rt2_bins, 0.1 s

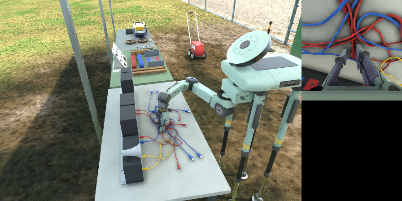R 675 -56 846, 16 9 -98, -49 87 0, 23. Base. Camera 820 1087 1808, -7 -85 -53, -99 12 -7

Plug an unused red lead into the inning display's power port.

0 128 128 129 128 129 128 206 128 128 128
